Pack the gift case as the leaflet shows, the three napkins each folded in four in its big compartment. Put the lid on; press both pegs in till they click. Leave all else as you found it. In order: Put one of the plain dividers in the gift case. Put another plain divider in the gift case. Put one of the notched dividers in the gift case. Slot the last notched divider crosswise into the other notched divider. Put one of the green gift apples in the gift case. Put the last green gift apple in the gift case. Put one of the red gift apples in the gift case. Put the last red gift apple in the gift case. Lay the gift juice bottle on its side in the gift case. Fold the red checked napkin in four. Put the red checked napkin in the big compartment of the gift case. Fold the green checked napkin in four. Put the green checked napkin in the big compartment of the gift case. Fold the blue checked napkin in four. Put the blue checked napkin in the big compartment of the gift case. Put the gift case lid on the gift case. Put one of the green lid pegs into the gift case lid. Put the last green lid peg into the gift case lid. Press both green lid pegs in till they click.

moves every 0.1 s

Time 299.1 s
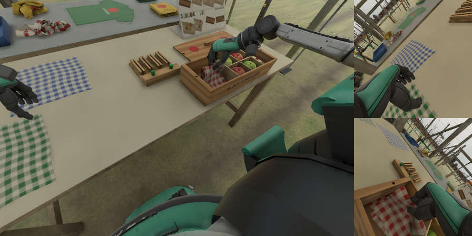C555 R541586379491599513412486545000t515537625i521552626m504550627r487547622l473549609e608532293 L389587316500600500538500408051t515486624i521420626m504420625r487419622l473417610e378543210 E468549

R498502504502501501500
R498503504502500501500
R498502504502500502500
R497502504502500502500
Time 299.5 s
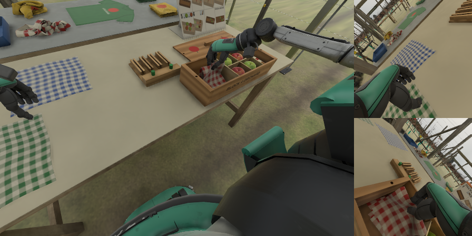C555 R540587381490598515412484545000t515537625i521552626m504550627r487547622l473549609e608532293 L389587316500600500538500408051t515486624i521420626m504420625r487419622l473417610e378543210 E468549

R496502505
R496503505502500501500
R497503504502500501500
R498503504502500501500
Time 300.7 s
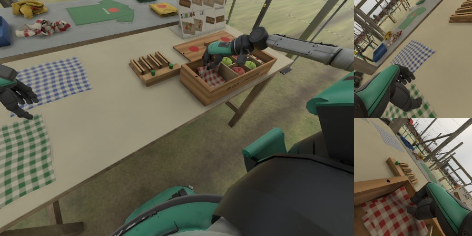C555 R537592386485596523413476544000t515537625i521552626m504550627r487547622l473549609e606532296 L389587316500600500538500408051t515486624i521420626m504420625r487419622l473417610e378543210 E468549

R498505503
R498505502501500501500
R499505502502500502500
R499505502
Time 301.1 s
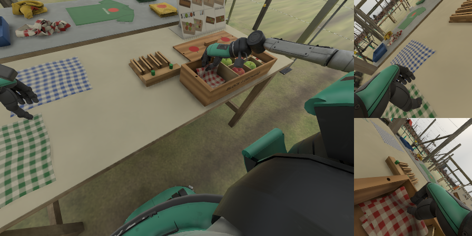C555 R536594387483595525414473543000t515537625i521552626m504550627r487547622l473549609e605532297 L389587316500600500538500408051t515486624i521420626m504420625r487419622l473417610e378543210 E468549

R499505502502500501500
R498505502
R499506501501500501500
R499506501501500501500
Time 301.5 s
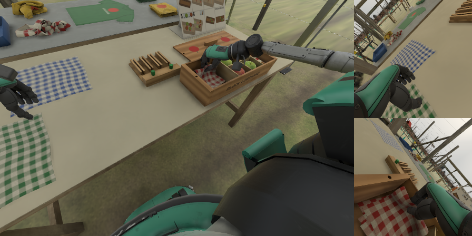C555 R535596388482595526414472542000t515537625i521552626m504550627r487547622l473549609e605532298 L389587316500600500538500408051t515486624i521420626m504420625r487419622l473417610e378543210 E468549

R500506500
R500505500501500501500
R500506500
R500506500
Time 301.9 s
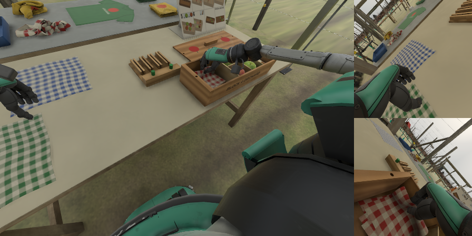C555 R535599388481594528414470542000t515537625i521552626m504550627r487547622l473549609e604533298 L389587316500600500538500408051t515486624i521420626m504420625r487419622l473417610e378543210 E468549

R500506500
R500506500501500500500
R499505500
R499505500
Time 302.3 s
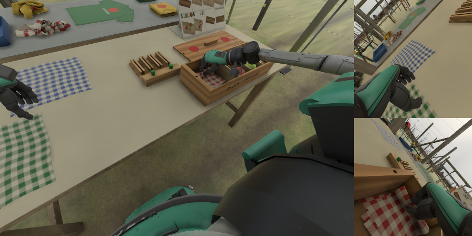C555 R535601388480594528415470542000t515537625i521552626m504550627r487547622l473549609e604533299 L389587316500600500538500408051t515486624i521420626m504420625r487419622l473417610e378543210 E468549

R500504500
R500503500
hold
hold
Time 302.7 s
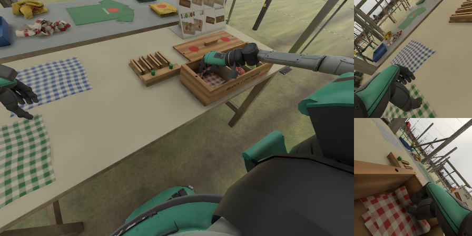C555 R535602388480594528414470542000t515537625i521552626m504550627r487547622l473549609e604533299 L389587316500600500538500408051t515486624i521420626m504420625r487419622l473417610e378543210 E468549

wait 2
R501500499499500499500
R501500499497500498500
R501500499496500497500
R501501499494500497500
